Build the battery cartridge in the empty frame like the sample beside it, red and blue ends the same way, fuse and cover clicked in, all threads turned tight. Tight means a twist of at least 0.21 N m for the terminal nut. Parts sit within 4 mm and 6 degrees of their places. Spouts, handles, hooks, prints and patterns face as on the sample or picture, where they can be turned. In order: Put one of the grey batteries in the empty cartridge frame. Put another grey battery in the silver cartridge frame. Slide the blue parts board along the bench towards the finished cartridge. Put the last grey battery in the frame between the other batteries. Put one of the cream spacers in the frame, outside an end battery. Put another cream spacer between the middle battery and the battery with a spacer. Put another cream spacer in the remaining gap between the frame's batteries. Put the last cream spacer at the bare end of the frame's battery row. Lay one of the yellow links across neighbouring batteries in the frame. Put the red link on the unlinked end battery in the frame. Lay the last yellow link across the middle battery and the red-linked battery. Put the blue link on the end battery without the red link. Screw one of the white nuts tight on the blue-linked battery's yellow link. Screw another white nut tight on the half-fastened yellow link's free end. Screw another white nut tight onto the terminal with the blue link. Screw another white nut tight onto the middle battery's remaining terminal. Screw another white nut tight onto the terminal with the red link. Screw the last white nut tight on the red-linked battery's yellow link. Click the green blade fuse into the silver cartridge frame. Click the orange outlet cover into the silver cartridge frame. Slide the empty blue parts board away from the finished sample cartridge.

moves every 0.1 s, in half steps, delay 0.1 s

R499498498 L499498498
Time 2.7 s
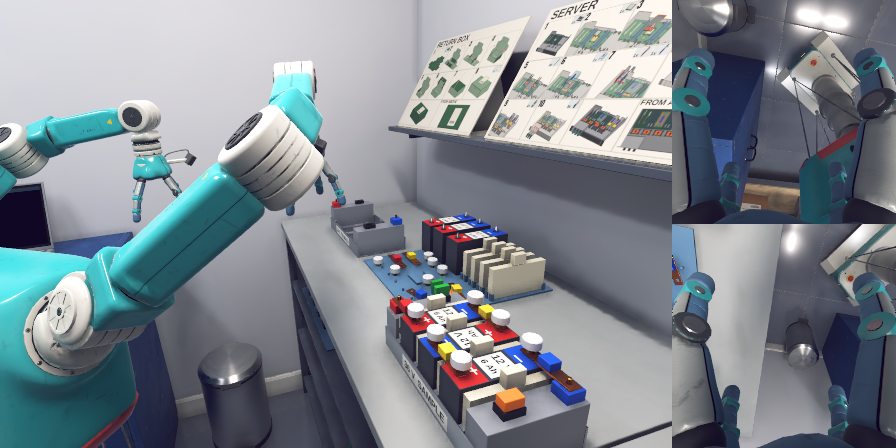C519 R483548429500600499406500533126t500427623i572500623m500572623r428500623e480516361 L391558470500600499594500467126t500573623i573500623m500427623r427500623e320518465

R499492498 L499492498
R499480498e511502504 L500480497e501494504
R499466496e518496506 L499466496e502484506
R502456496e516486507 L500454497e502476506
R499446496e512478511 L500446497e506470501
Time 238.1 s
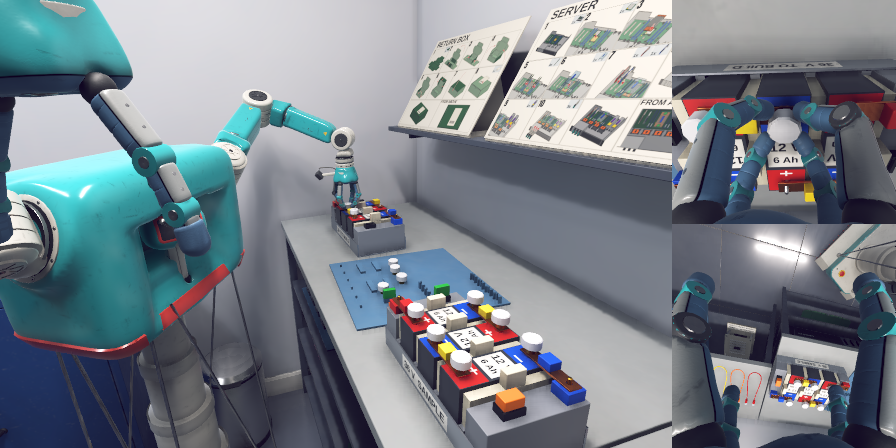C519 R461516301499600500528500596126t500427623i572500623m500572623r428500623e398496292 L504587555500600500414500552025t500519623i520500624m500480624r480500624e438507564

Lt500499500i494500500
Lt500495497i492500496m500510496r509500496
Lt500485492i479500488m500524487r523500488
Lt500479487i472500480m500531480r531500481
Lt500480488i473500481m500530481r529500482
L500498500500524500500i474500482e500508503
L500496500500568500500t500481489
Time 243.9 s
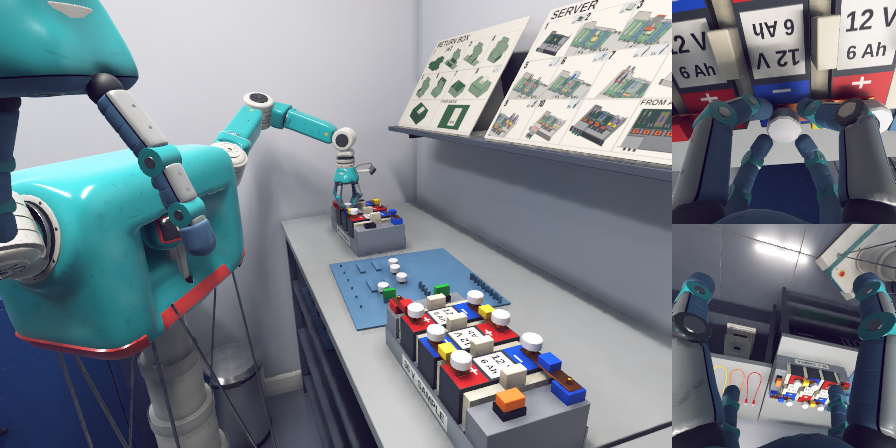C519 R461516301499600500528500596126t500427623i572500623m500572623r428500623e398496292 L505587556499600500581501442033t500523623i522500623m500477623r477500623e438508565

hold
L500500500500500500500i501500500
Lt500495500i495500500m500504500r504500500
Li495500500
Lt500495500m500504500r504500500
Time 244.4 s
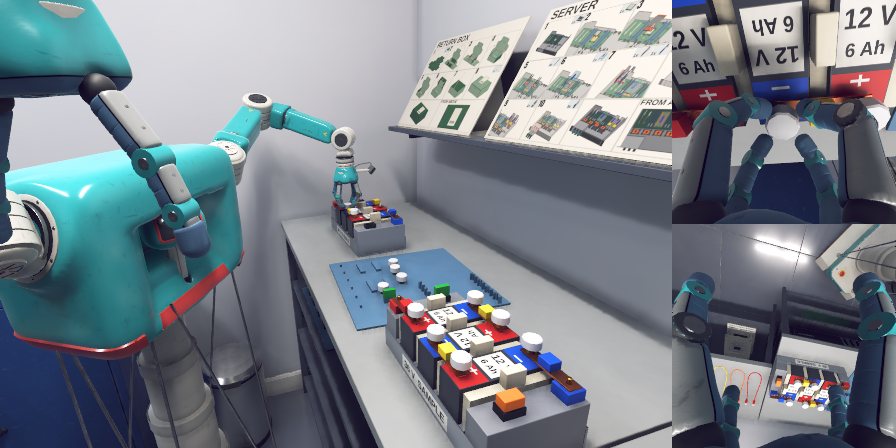C519 R461516301499600500528500596126t500427623i572500623m500572623r428500623e398496292 L504587555500600500582501442030t500521623i521500623m500478623r478500623e438509565

Lt500495500i500500499m500505500r504500500
Lt500500499i501500500m500505500r504500500
Lt500501500m500505500r504500500
Lm500500499r505500500
Lm500499500r505500500
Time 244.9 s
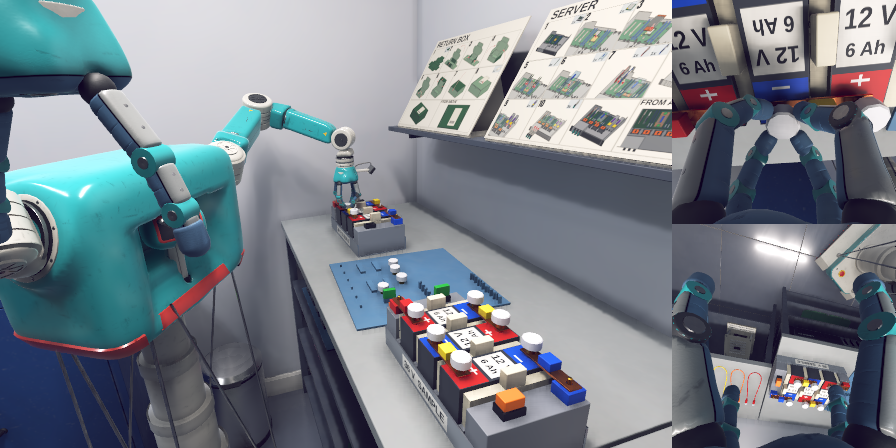C519 R461516301499600500528500596126t500427623i572500623m500572623r428500623e398496292 L504587555500600500582501442024t500520623i521500623m500483624r483500623e437509565

Lt500494497i491500496m500509496r507500496
Lt500484492i477500489m500523488r520500488
Lt500480489i471500483m500529482r526500482
Li473500484m500527483
L500498500500522500500
L500498500500560500500
L500496500500586500500
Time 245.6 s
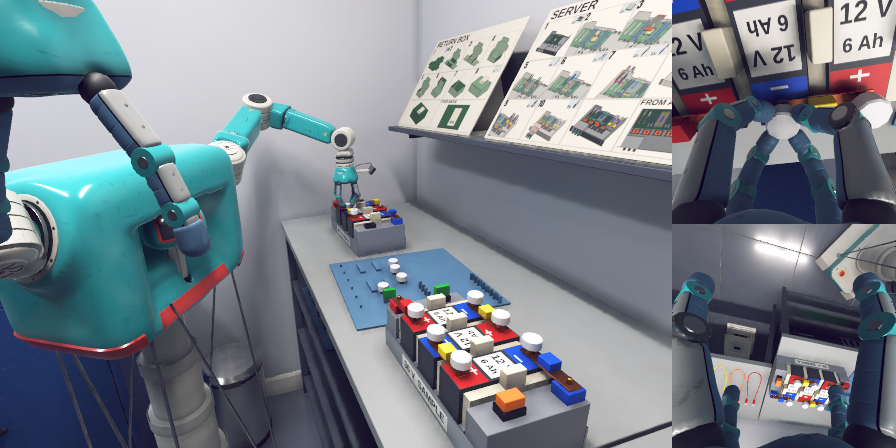C519 R461516301499600500528500596126t500427623i572500623m500572623r428500623e398496292 L504587555500600501574501433019t500517622i519500622m500484622r486500622e437509565

L500496500500596500500t500481489i472500483m500528481r526500482
L500498500498598501500t500479487i469500480m500531478r529500479
L502496499498598501500t500476485i467500476m500534474r532500475
L500496497500598500500t500475483i465500474m500535472r533500473
L500496497500598500500
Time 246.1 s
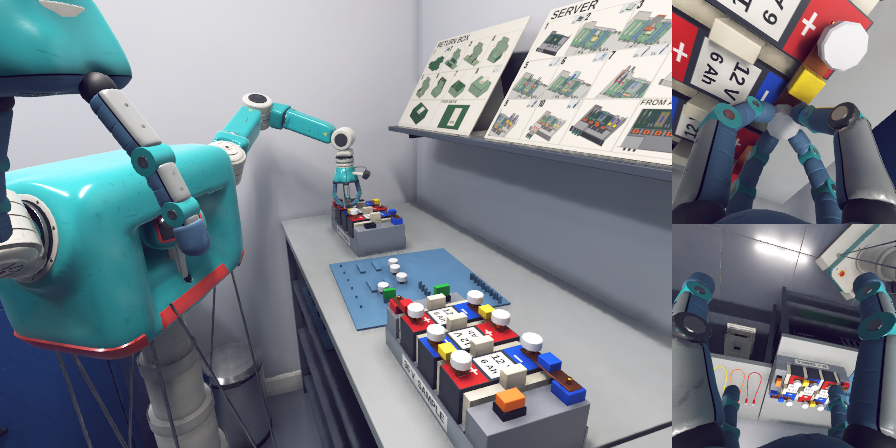C519 R461516302499600500528500596126t500427623i572500623m500572623r428500623e398496292 L504587556500600500496500400019t500517622i518500622m500484622r486500622e437509565

L500496497500598500500t500476484i466500475
L499496496498598501500e500508503
L499496496498598501500
L499496496501600502500
L498496494500586500500
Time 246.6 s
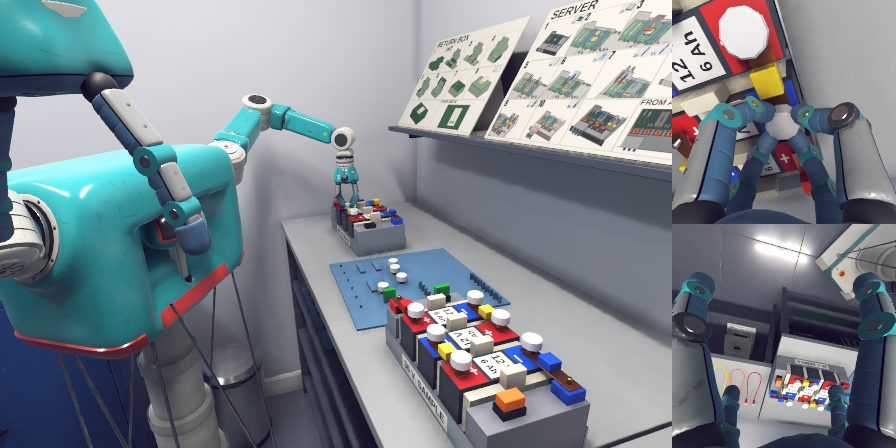C519 R461516302499600500528500596126t500427623i572500623m500572623r428500623e398496292 L504587556500600500420500440018t500517622i518500622m500485622r486500622e437510565

L499496498500492500500
hold
hold
hold
Li465500474m499535472r532500474
L499496498500498500500
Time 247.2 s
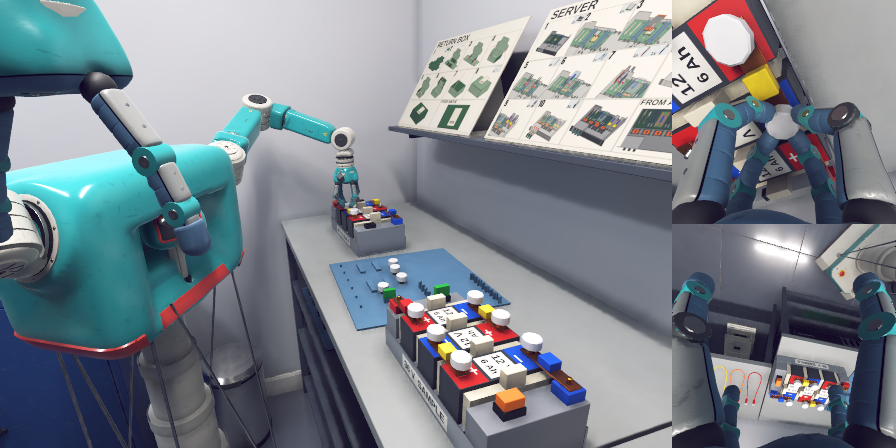C519 R461516302499600500528500596126t500427623i572500623m500572623r428500623e398496292 L505587556500600501416500445018t500517622i518500622m500485622r486500622e437509565

L499496498500490500500
L499496498500482500500
L499496498500478500500
L499498498500502500500
hold
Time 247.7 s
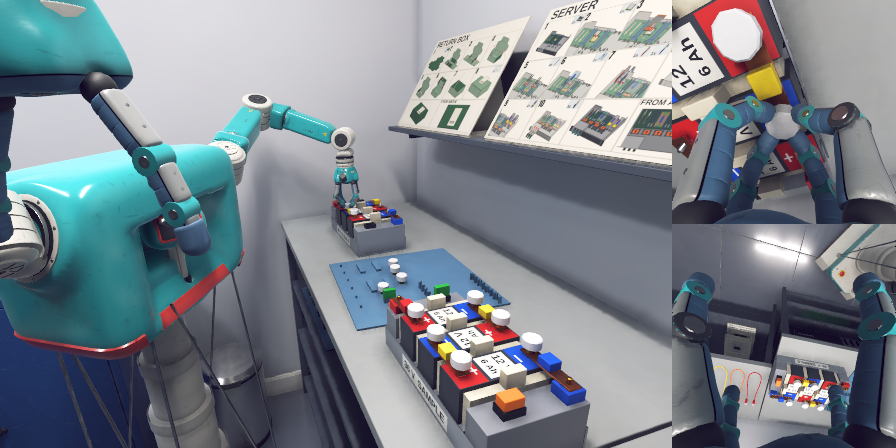C519 R461516302499600500528500596126t500427623i572500623m500572623r428500623e398496292 L505587556500600501422500438018t500517622i518500622m500485622r486500622e437509565

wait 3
Lt500480488i471500481m499530479r527500481
Lt500492496i487500494m499513493r511500494
L499498498500498500500t500501500i501500500m500499500r499500500
L499498498500490500500t500502500i502500500m500498500r498500500
L500498500500450500500t500503500i503500500m500497500r497500500
L498498501500410500500t500503500
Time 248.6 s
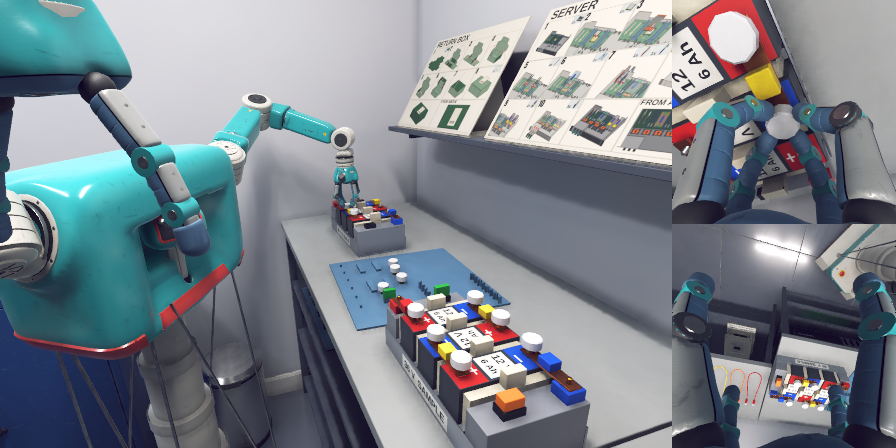C519 R461516301499600500528500596126t500427623i572500623m500572623r428500623e398496292 L505587556500600501420501440023t500519622i520500623m500482623r484500623e437509565

L498498501499388498500i502500500m500498500
L498498501499382498500i500500499
L498498501500382500500t500499500i499500500m500498500r498500500
L500498500500390500500t500499500i500500501m500498500r497500500
L500498500500430497500i500500501m500498500r497500500
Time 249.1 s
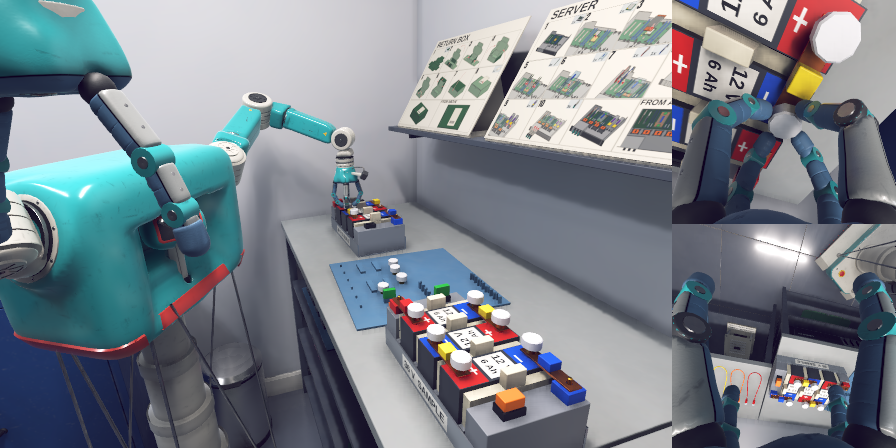C519 R461516301499600500528500596126t500427623i572500623m500572623r428500623e398496292 L504587556500600501504501400028t500522623i522500622m500480623r482500622e438509565

L498498501500474497500
L498496501500496500500
hold
L500498500
Lt500501500i496500500m500503500r503500501
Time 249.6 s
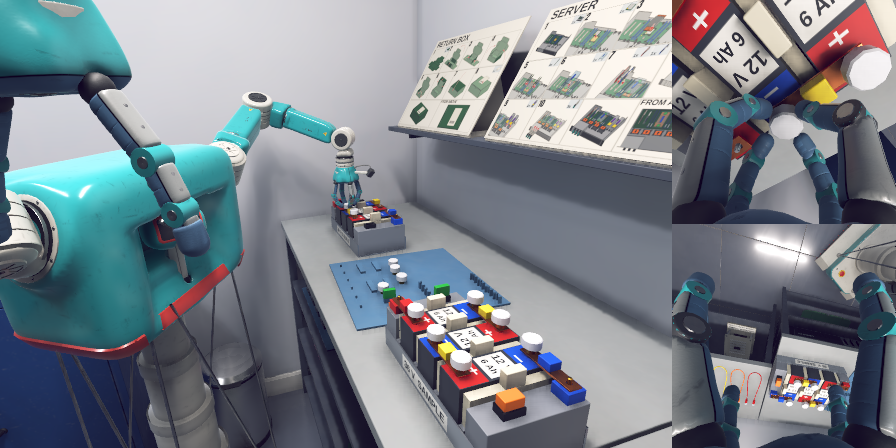C519 R461516301499600500528500596126t500427623i572500623m500572623r428500623e398496292 L505587556500600501535501406030t500521623i522500623m500478623r479500622e438508565

Li495500500m500504500
Li495500500r504500500
Li495500500m500504500r505500500
Li499500500m500504501r506500500
Lm500504500r500500499
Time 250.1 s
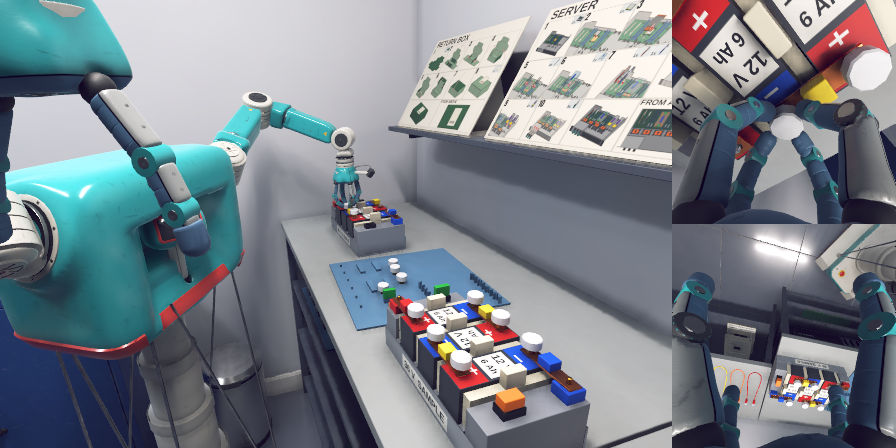C519 R461516301499600500528500596126t500427623i572500623m500572623r428500623e398496292 L505587556500600501534501406027t500522623i518500624m500482623r481500623e438508565

Li500500499m500505500r500500499
Li497500499m500502499r504500499
Lt500493497i487500494m500511494r514500494
Lt500483492i473500485m500524484r528500484
Lt500475485i464500472m500534472r537500471
Lt500476485i463500471m500534472r538500470
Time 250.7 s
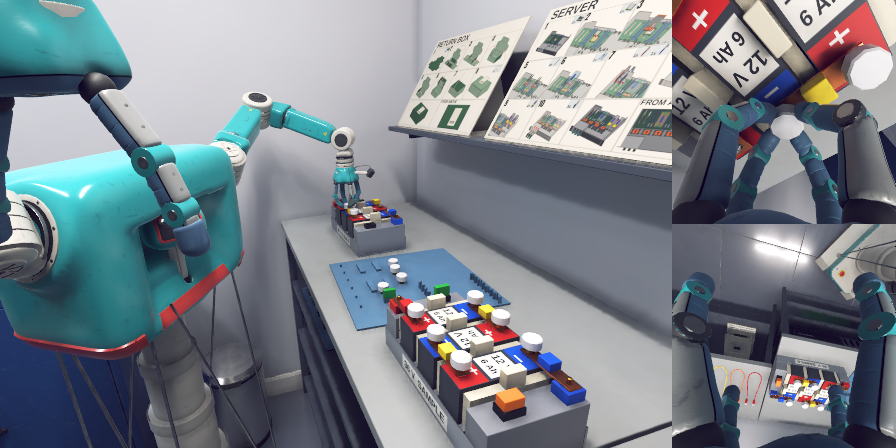C519 R461516302499600500528500596126t500427623i572500623m500572623r428500623e398496292 L504587556500600501534501406019t500520622i516500623m500487622r484500623e438508565

L500496500500502500500m500533473
L499496498500512500500i464500472r537500471
L499496498500524500500m500533474
L499496498500532500500
L499496498500532500500
L499496498500526500500
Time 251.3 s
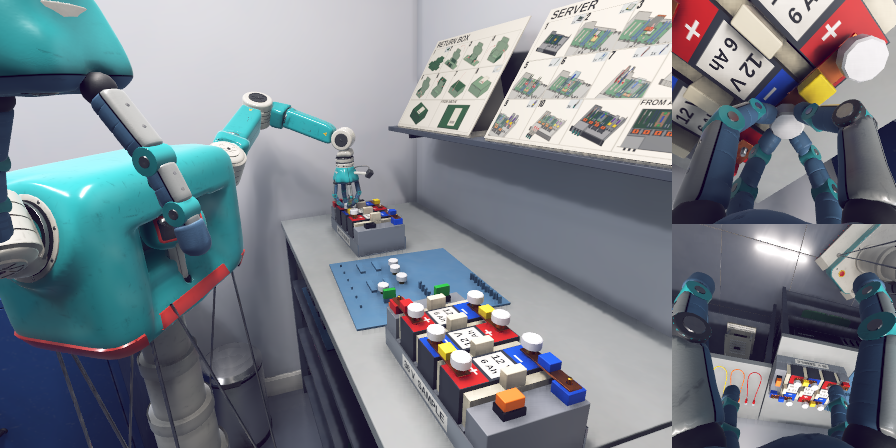C519 R461516302499600500528500596126t500427623i572500623m500572623r428500623e398496292 L504587556500600501521501402019t500520622i516500623m500488622r484500623e438508565

L499496498500490500500
hold
hold
hold
hold
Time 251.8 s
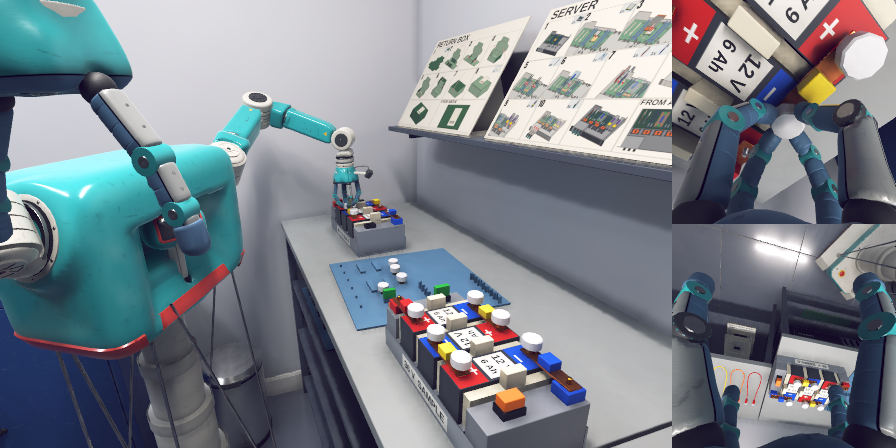C519 R461516302499600500528500596126t500427623i572500623m500572623r428500623e398496292 L504587556500600501521501402019t500520622i516500623m500488622r484500623e438508565

Lt500487494i479500488m500518489r521500488
Lt500501500i499500500m500501500r501500500
Lt500502500i501500500m500499500r499500500
Lt500502500i502500500m500498500r498500500
Lt500503500i503500499m500498499r498500499
Lt500502500m500498499
Lr498500499
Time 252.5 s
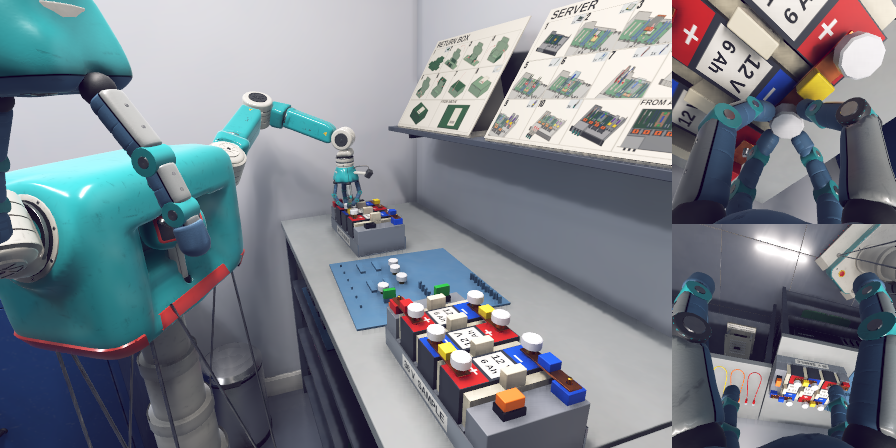C519 R461516301499600500528500596126t500427623i572500623m500572623r428500623e398496292 L504587556500600501520501402026t500524622i519500623m500484622r481500623e438508565

Lt500498500r499500500
hold
L498496501i503500500m500496500r496500500
L498488501m500494501r496500500
L499474498500498500500t500501501m500494501
L504468486500490500500t500502501m500495501
L512468464500476500500i501500501
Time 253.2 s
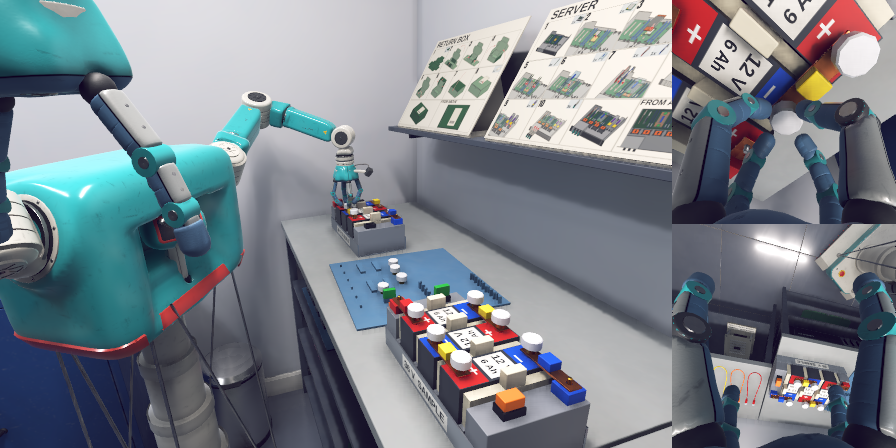C519 R461516301499600500528500596126t500427623i572500623m500572623r428500623e398496292 L504585556500600501521501402030t500522622i523500623m500479622r477500623e437508565

L520478442500462500500
L528490420500450500500
L534498408499440498500
L536502401499436498500
L534510400500434500500
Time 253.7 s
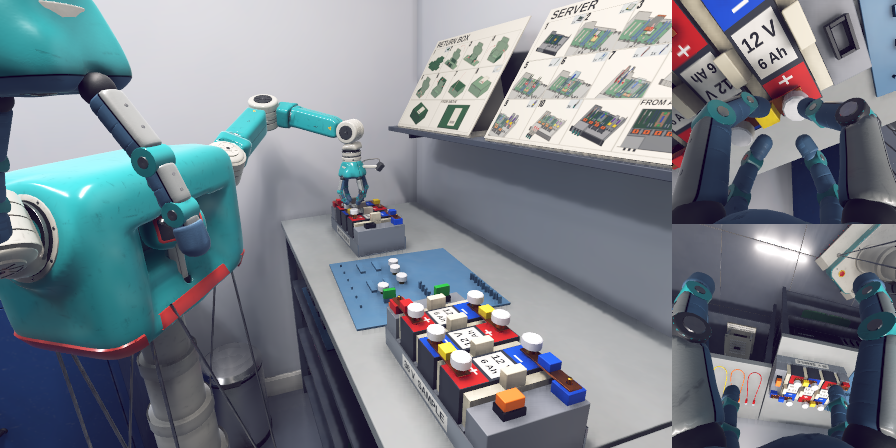C519 R461516301499600500528500596126t500427623i572500623m500572623r428500623e398496292 L510580539500600501555501416034t500524623i524500623m500476623r476500623e445511564

L534520400500434500500
L534530403499434498500
L533534404499436498500
L533536404499436498500e581536460
L534536405499436498500e580536453
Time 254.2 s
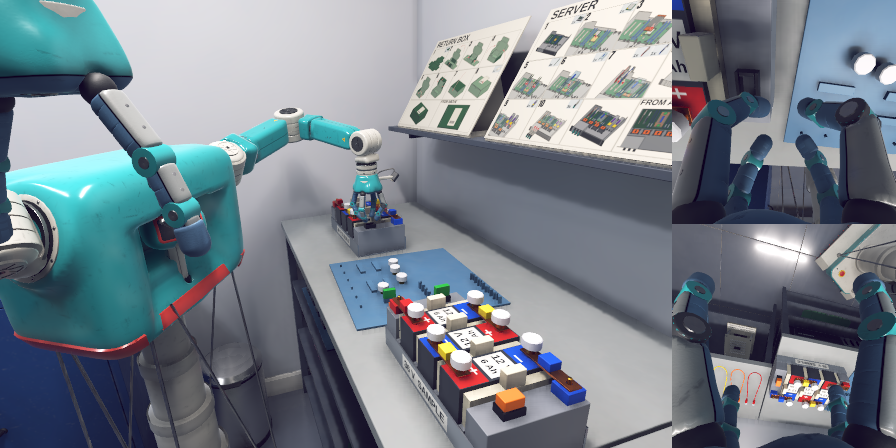C519 R461516301499600500528500596126t500427623i572500623m500572623r428500623e398496292 L519587513500600501592501461034t500524623i524500623m500476623r476500623e466522559

L534534405499438498500
L534536405500438500500
L532536407500438500500
L531536408499438498500
L528532418499444498500
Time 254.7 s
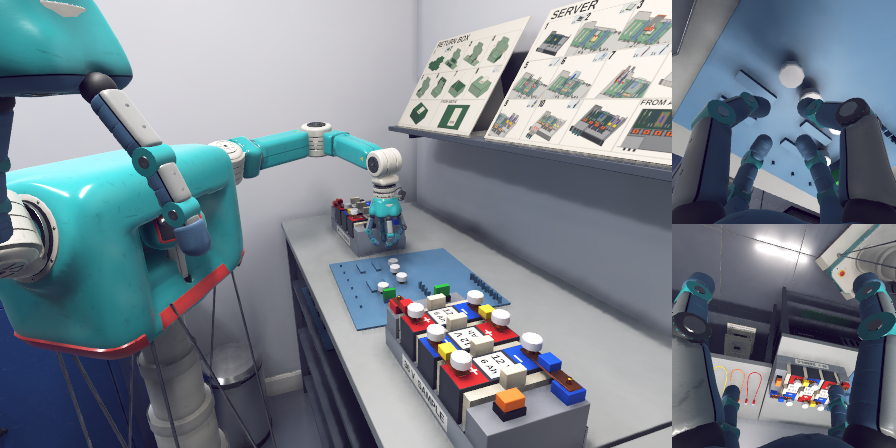C519 R461516301499600500528500596126t500427623i572500623m500572623r428500623e398496292 L529597487500600501599500517034t500524623i524500623m500476623r476500623e486533544

L523526430499452498500
L517522448500464500500
L509522467500478500500
L505518483500488500500
hold
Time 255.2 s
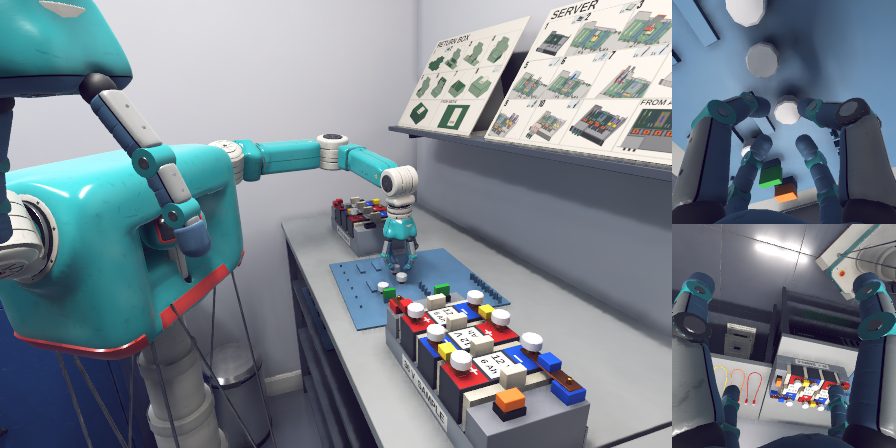C519 R461516301499600500528500596126t500427623i572500623m500572623r428500623e398496292 L534605470499600501585500553034t500524623i524500623m500476623r476500623e496540530

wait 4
L498496501
hold
hold
L498508501
L500520500
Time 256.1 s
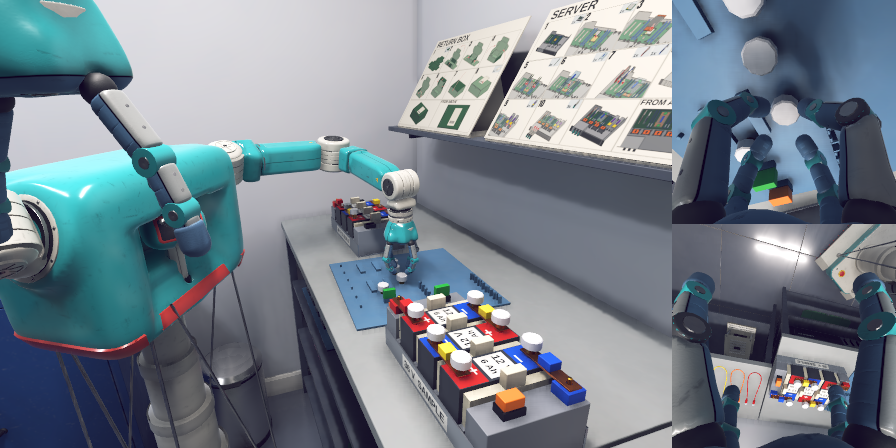C519 R461516301499600500528500596126t500427623i572500623m500572623r428500623e398496292 L535606470499600500584500555034t500524623i524500623m500476623r476500623e496541529

L500524500
L500518500499500498500
L497510500
hold
hold
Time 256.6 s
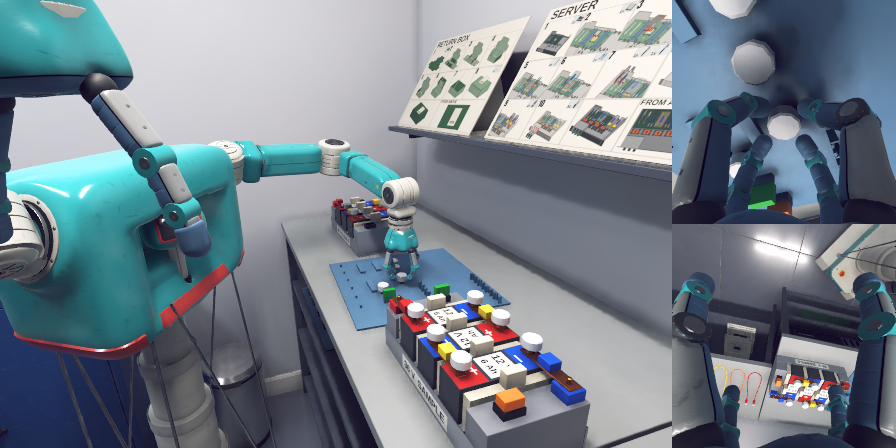C519 R461516301499600500528500596126t500427623i572500623m500572623r428500623e398496292 L535612470500600500584500555034t500524623i524500623m500476623r476500623e496543529

hold
Lt500495500i494500499m500504500r504500500
hold
Li494500500m500504500r504500500
Lt500495500i495500500m500504500r505500500
Lt500495500i496500500m500504500
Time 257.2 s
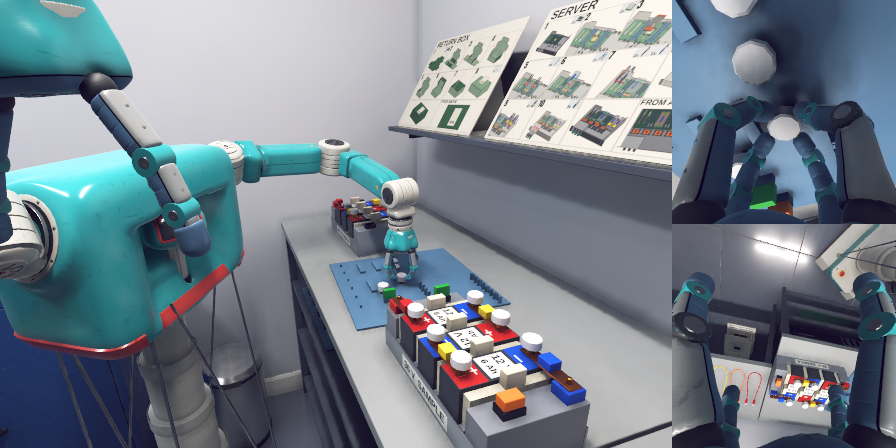C519 R461516301499600500528500596126t500427623i572500623m500572623r428500623e398496292 L535612470500600500584500555026t500519623i519500623m500480623r480500623e496543529

Lt500497500m500504500r505500500
Lt500499500i499500500m500501500r501500500
Lt500493497i490500496m500509496r509500496
Lt500487493i481500490m500517491r517500490
Lt500483490i476500485m500522487r523500486
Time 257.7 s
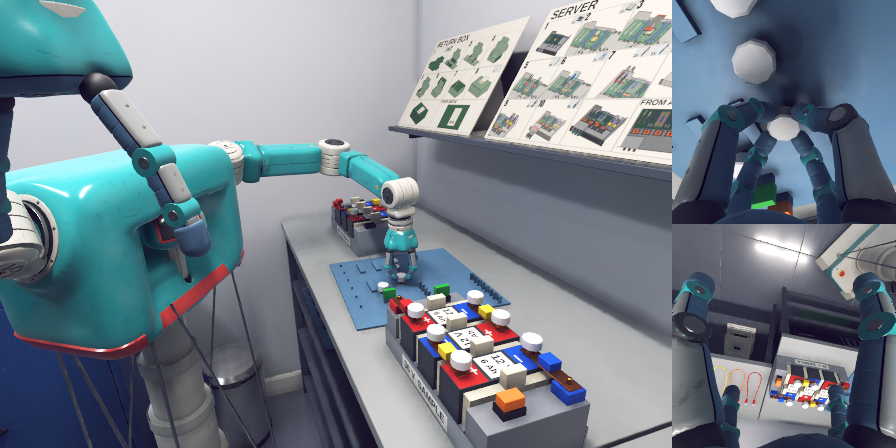C519 R461516301499600500528500596126t500427623i572500623m500572623r428500623e398496292 L535611470500600500584500555022t500517624i517500624m500482623r482500623e496543529

L498488501i477500486r522500487
L498472501r521500488
L500454518500498500500t500485492i478500487
L500442544500496500500
L500442572500496500500
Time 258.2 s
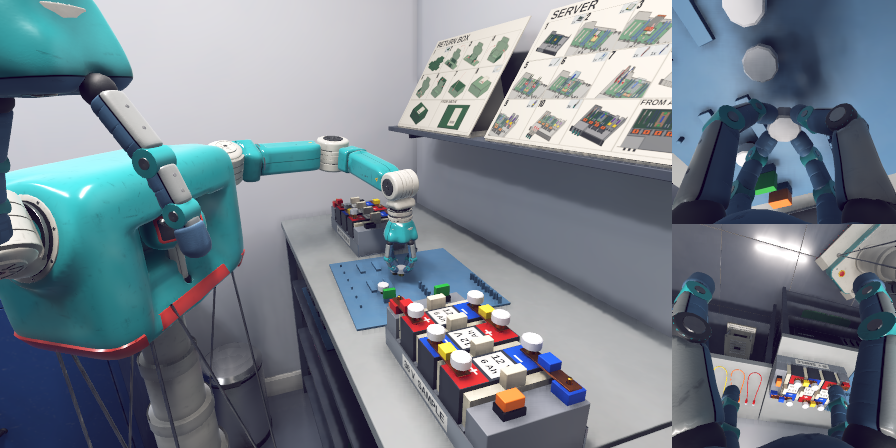C519 R461516301499600500528500596126t500427623i572500623m500572623r428500623e398496292 L535605472500600500583500556020t500516623i516500623m500483622r483500622e495541530

L501448592500496500500
L499454604500494500500
L499458607500494500500
L500458608500494500500
L502456607501494502500
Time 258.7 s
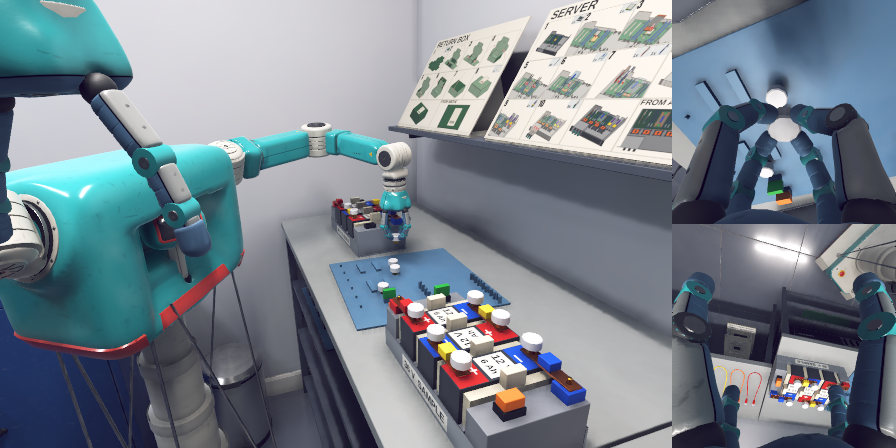C519 R461516301499600500528500596126t500427623i572500623m500572623r428500623e398496292 L535593498500600500580500559020t500516623i516500623m500483622r483500622e484532545

L501454605501494502500
L499452604500494500500
L499454604500494500500
L501462605502494499500
L501476605502494499500
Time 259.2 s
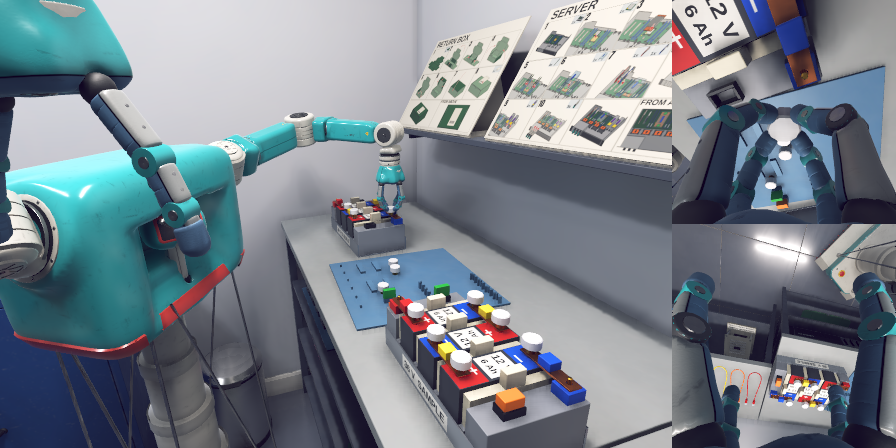C519 R461516301499600500528500596126t500427623i572500623m500572623r428500623e398496292 L536581526500600500577500564020t500516623i516500623m500483622r483500622e472524555

L499492604501494502500
L500508582
L499522550500498500500e493498504
L499522521
L499508506
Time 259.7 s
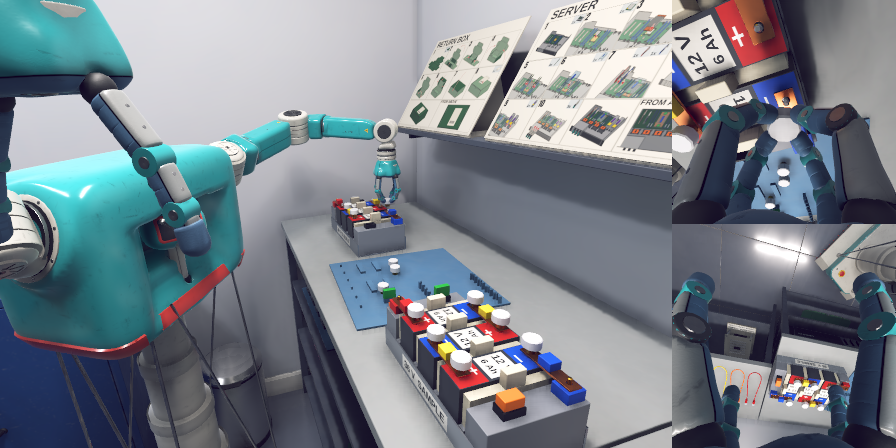C519 R461516302499600500528500596126t500427623i572500623m500572623r428500623e398496292 L537583546500600500575500567020t500516623i516500623m500483622r483500622e466522559

L498500501
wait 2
L500498500
L501500502
L503502503
L501504502
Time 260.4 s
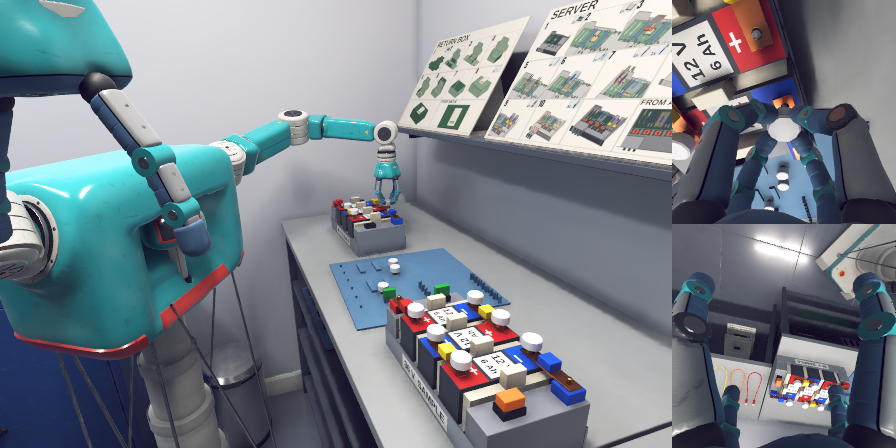C519 R461516301499600500528500596126t500427623i572500623m500572623r428500623e398496292 L537584547500600500575500567020t500516623i516500623m500483622r483500622e466523559

L498506501
L497506500
L497508500
L500510500
L498508501
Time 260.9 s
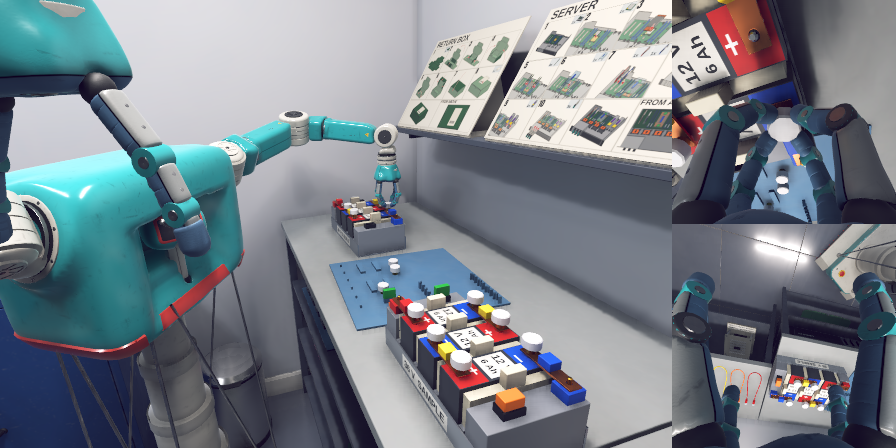C519 R461516301499600500528500596126t500427623i572500623m500572623r428500623e398496292 L537586547500600500575500567020t500516623i516500623m500483622r483500622e467523559

L498496501
hold
L498498501
hold
hold
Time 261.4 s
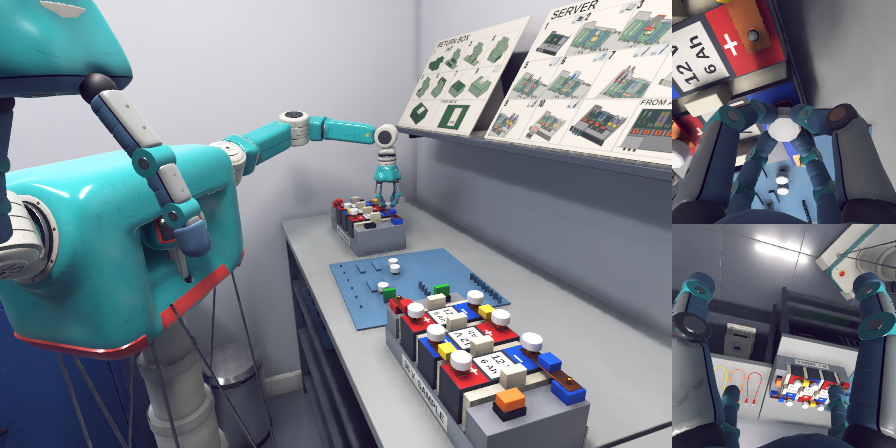C519 R461516301499600500528500596126t500427623i572500623m500572623r428500623e398496292 L537586547500600500575500567020t500516623i516500623m500483622r483500622e467523559

hold
L498498501500542500500
L500498500500586500500
L500498500500604500500
L500498500500604500500
L500498500500606500500
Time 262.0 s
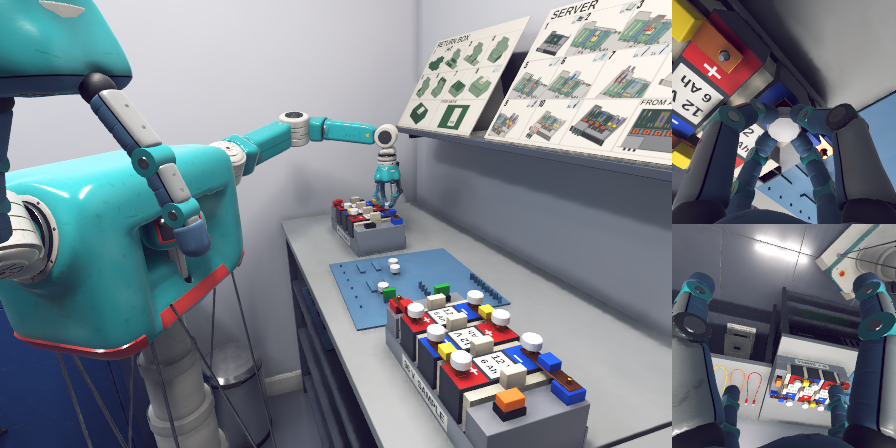C519 R461516301499600500528500596126t500427623i572500623m500572623r428500623e398496292 L537586547500600500597500523020t500516623i516500623m500483622r483500622e467524559

L500498500500606500500
L499498498500606500500
L499498498500606500500
L499498498500606500500
L499498498500606500500
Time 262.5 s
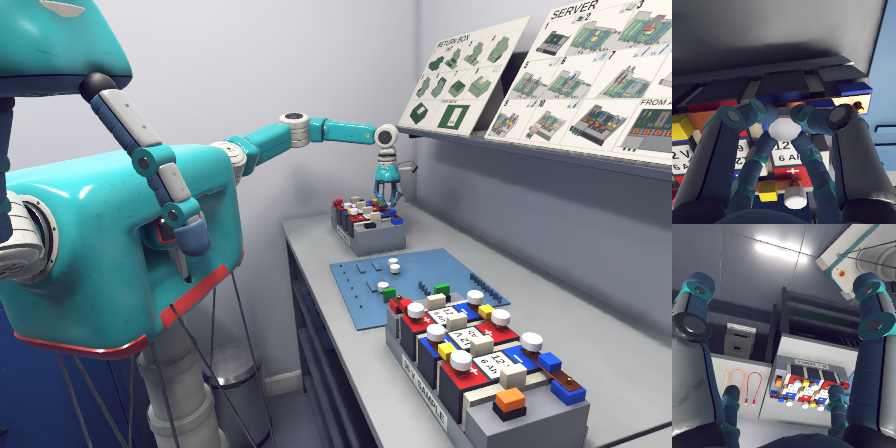C519 R461516301499600500528500596126t500427623i572500623m500572623r428500623e398496292 L537586547500600500574500433020t500516623i516500623m500483622r483500622e467525559

L499498498500606500500
L499498498500604500500e502496499
L497498497500604500500
L497498497500606500500
L497498497500606500500
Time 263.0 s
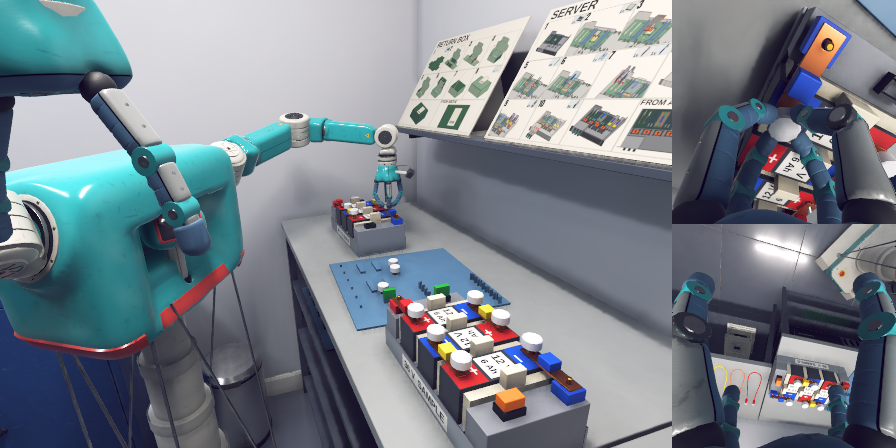C519 R461516302499600500528500596126t500427623i572500623m500572623r428500623e398496292 L537586546500600500488500401020t500516623i516500623m500483622r483500622e467525559

L496498498500606500500
L496498498500606500500
L496498498500606500500
L496498498501606502500
L496498498501600502500
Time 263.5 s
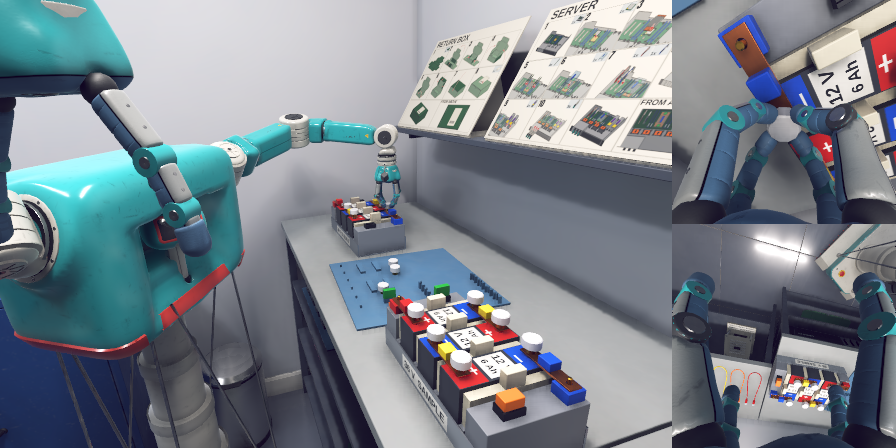C519 R461516301499600500528500596126t500427623i572500623m500572623r428500623e398496292 L537586546500600500411500454020t500516623i516500623m500483622r483500622e466525559

L497498500500562500500
L497498500500524500500
hold
hold
Lt500488494i483501491m500515492r516501492
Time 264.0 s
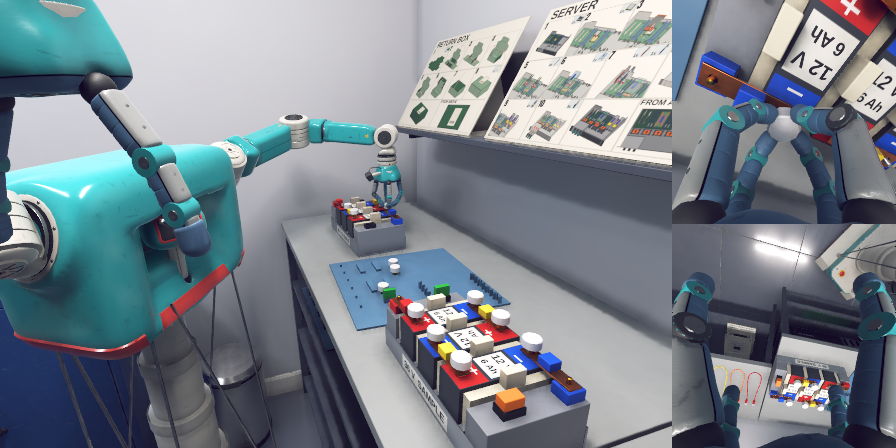C519 R461516301499600500528500596126t500427623i572500623m500572623r428500623e398496292 L537586546500600501400500501020t500516623i516500623m500483622r483500622e467526559

Lt500496498i494500497m500506498r506500498
L497498500500498500500t500501500i501500500m500499500r499500500
L497498500500490500500t500502500i502500500m500498500r498500500
L497500500500450500500t500503500i503500500m500497500r497500500
L497500500499408498500t500504500i504500500m500497500r497500500
L498500501499386498500m500497500e497494500
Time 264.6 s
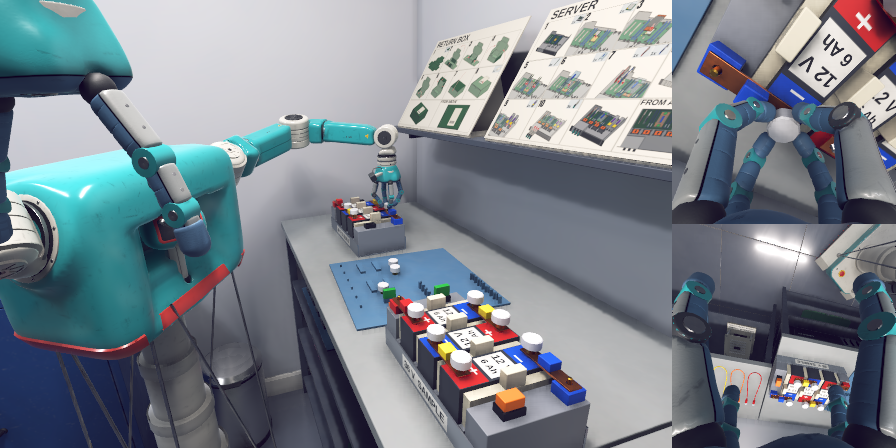C519 R461516301499600500528500596126t500427623i572500623m500572623r428500623e398496292 L537586546500600501403500476026t500519623i519500623m500479623r480500623e467526559

L500498503499382498500
L501498502500380500500t500501500i502500500m500499500
L501500502500380500500t500501500i502500500
L500500500500380500500t500501500r499500500
L498498501500380500500t500501500
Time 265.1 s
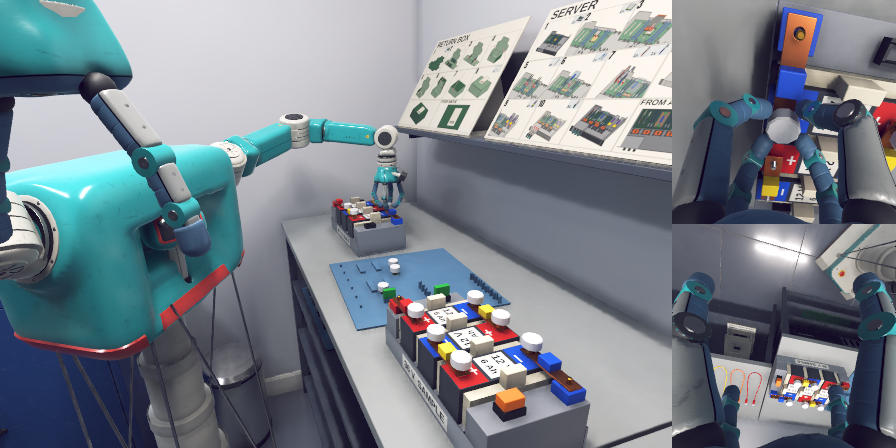C519 R461516301499600500528500596126t500427623i572500623m500572623r428500623e398496292 L537587547500600500476500403031t500522623i522500623m500477623r478500623e467525559

L503496500500380497500
L511500501502380496500
L517500505502378496500t500503501i493500498e505492496
L523498512502374493500i487500497
L511504507499376498500i492500498
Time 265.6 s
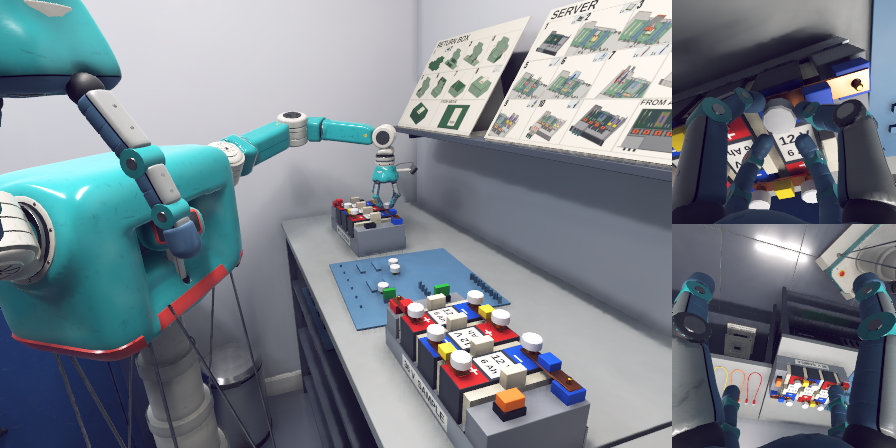C519 R461516301499600500528500596126t500427623i572500623m500572623r428500623e398496292 L537587546500600500575500433031t500522623i526500624m500477623r477500623e466524559

L497496500500378500500t500501500i498500500
L493494498500378500500i501500500
L500498500500380497500t500499500
L508500501500380497500t500499500i501500500
L517500505502378496500r497500501
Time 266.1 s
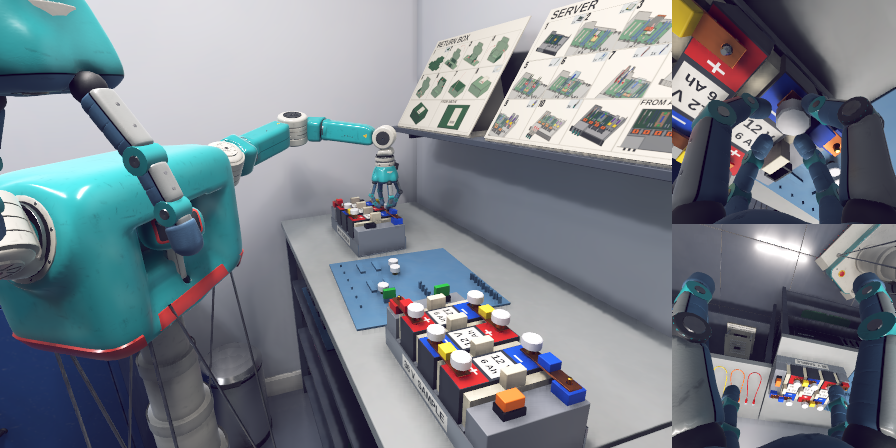C519 R460516301499600500528500596126t500427623i572500623m500572623r428500623e398496292 L535587546499600500593501536039t500530625i523500623m500477623r480500622e466524559

L520500512502374496500t500490497r495500502
L501500502500378500500t500497499
L493494498500380500500t500499500r499500501
L494496499500380500500
L500500500499380498500t500501500
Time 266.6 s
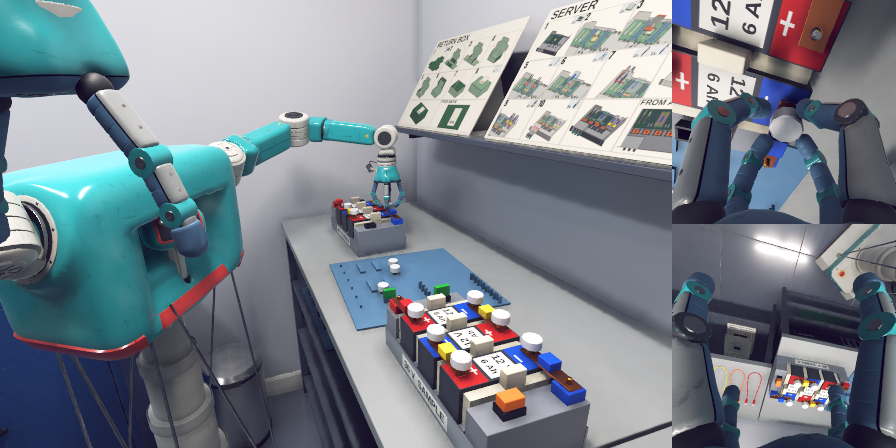C519 R461516301499600500528500596126t500427623i572500623m500572623r428500623e398496292 L537587546500600500509500600032t500523623i523500623m500477623r476500624e467524559

L500500500500380500500r501500499
L497498500500380500500m500498501e503494497
L498498501500388500500
L500496500499428498500
hold
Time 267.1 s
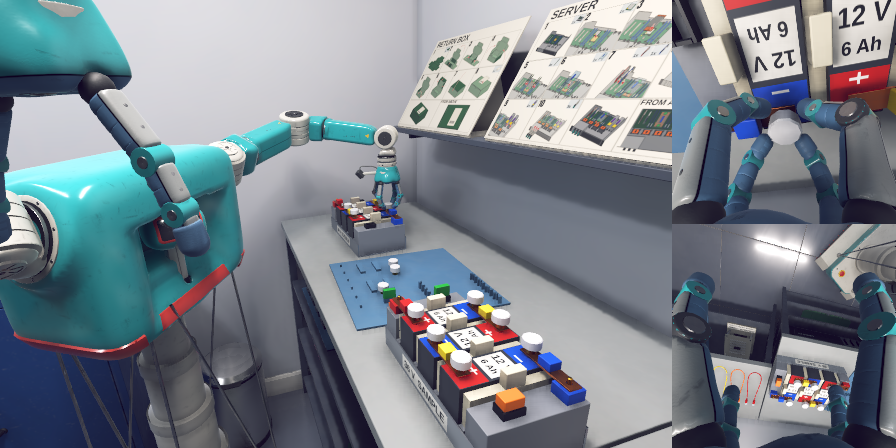C519 R461516301499600500528500596126t500427623i572500623m500572623r428500623e398496292 L537587547500600500419500558033t500523623i523500623m500477623r477500623e467523558

L498496501500496500500
hold
Lt500496500i497500500m500504500r503500500
Li496500500m500505500r504500500
Lt500496500i496500500m500505500
Lt500496500i496500500m500505500r504500500
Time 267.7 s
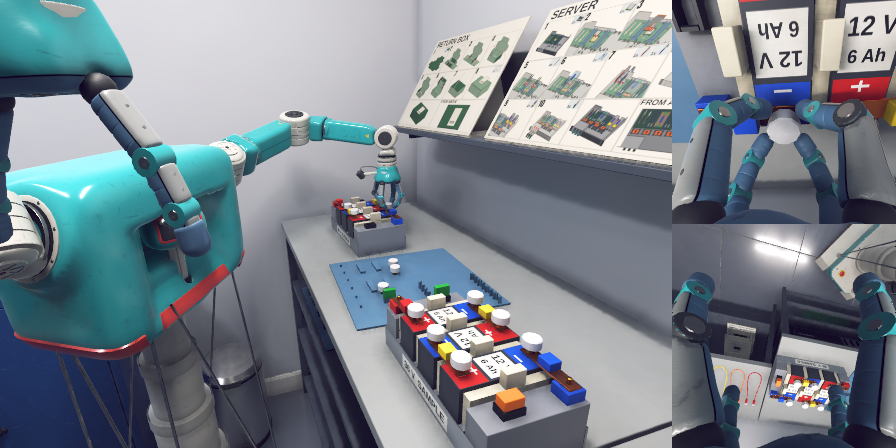C519 R461516301499600500528500596126t500427623i572500623m500572623r428500623e398496292 L537587547500600500416500554029t500521623i521500623m500479623r479500623e467523559

Lt500496500i496500500m500506500r499500500
Lt500496500i496500500m500501499r499500500
Lt500501500i495500500m500500499
Lt500495498i493500497m500510496r508500497
Lt500485492i480500488m500525487r522500489
Lt500479488i474500482m500531481r529500483
L498498501500506500500i475500483m500529482r527500484
L498498501500544500500
